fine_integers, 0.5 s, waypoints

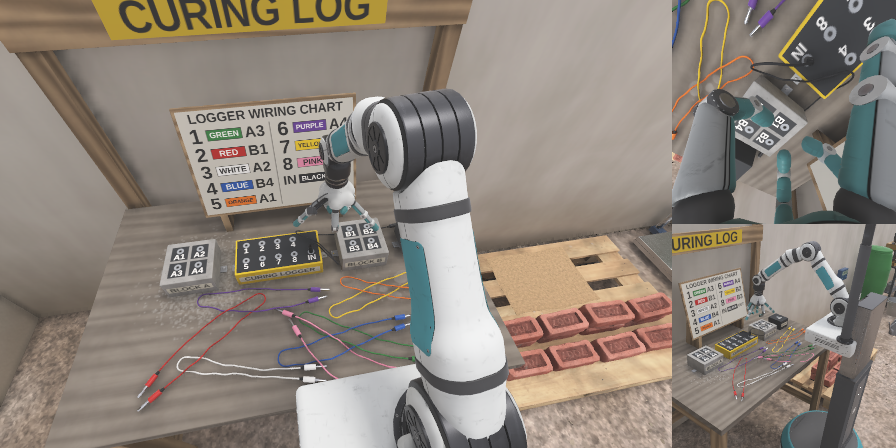R 626 61 186, 0 0 -100, 97 -24 0, 45, tips 0 -31 133, 112 -36 130, 17 24 133, -18 24 133, -113 -36 129. Base. Camera 19 174 896, 63 -12 -76, -18 -98 0
62643,6134,18559,-24769,-19315,-13,4460,0,-3114,13347,11242,-3629,12967,1745,2420,13322,-1761,2419,13303,-11293,-3645,12902,0,0,0

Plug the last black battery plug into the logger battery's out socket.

66492,-10508,15943,-23698,-20566,-2,5620,0,-3557,13670,11282,-3633,12954,2140,2946,13756,-2174,2918,13737,-11325,-3647,12874,1,7,1
